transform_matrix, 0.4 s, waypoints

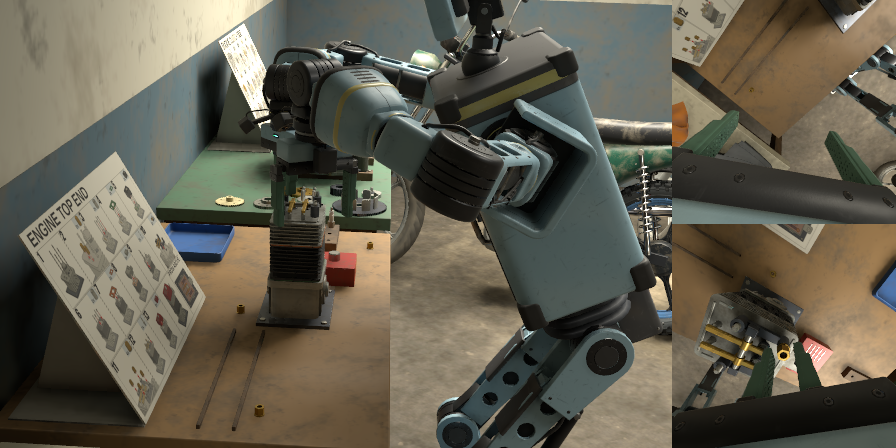R 473 -43 246, 0 0 -100, 67 -74 0, 25. L 389 332 315, 0 0 -100, -86 -51 0, 110. Base. Camera 292 1693 760, 4 -95 -32, -100 -6 3
right matrix: 0.743 0.670 -0.002 0.473 0.670 -0.743 -0.004 -0.043 -0.004 0.002 -1.000 0.246; gripper: 0.025
left matrix: 0.514 -0.858 -0.001 0.389 -0.858 -0.514 -0.001 0.332 0.000 0.001 -1.000 0.315; gripper: 0.110
base: 0.000 0.000 0.000

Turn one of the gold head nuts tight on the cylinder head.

right matrix: 0.750 0.662 -0.001 0.474 0.662 -0.750 -0.004 -0.042 -0.003 0.002 -1.000 0.247; gripper: 0.000
left matrix: 0.515 -0.857 0.001 0.389 -0.857 -0.515 -0.001 0.332 0.001 0.000 -1.000 0.316
